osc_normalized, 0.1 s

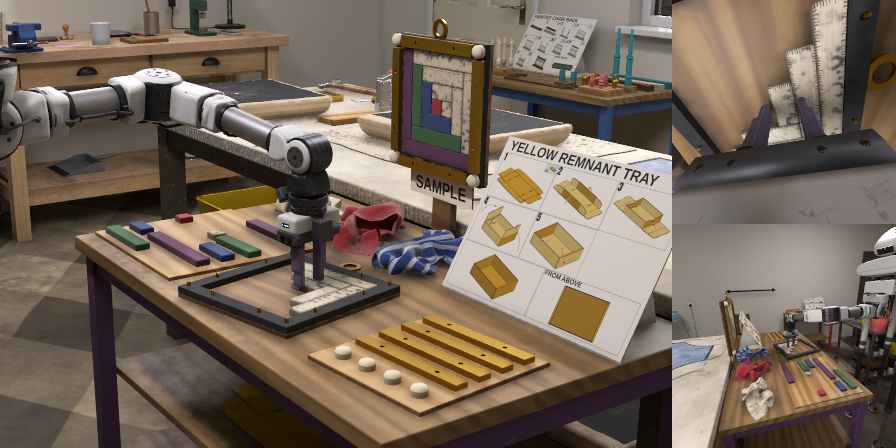R 719 -253 35, 0 1 -100, 98 20 0, 37. Base. Camera -234 -1726 642, 54 79 -28, 83 -57 0

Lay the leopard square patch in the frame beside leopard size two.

[0.000, 0.000, 0.012, 0.000, 0.000, 0.000, 0.17, 0.000, 0.000, 0.000]
